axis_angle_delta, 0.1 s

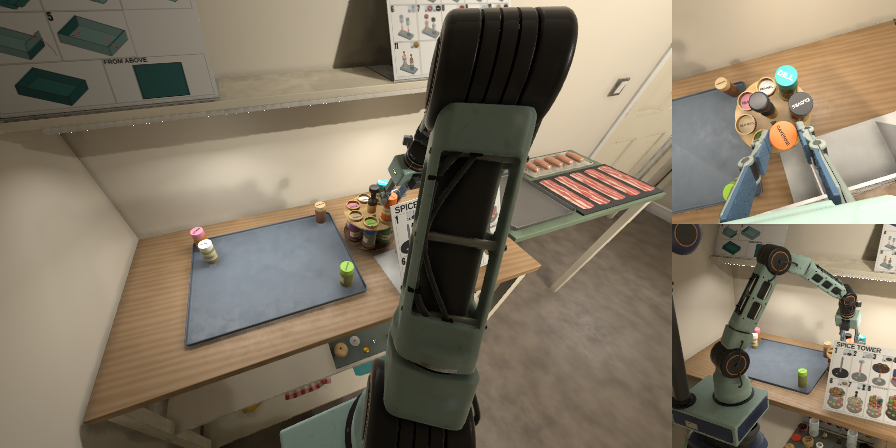R 547 -282 1092, 41 0 -91, 0 -100 0, 42. Base. Head -20 43. Camera -2 106 1577, 69 -25 -68, -35 -94 0

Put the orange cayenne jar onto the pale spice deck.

position: 0.0 -0.1 -0.6; rotation: -0.03 -1.00 0.00 1.6; gripper: 3.3
base: 0.0 0.0 0.0
head: 0.1 0.0
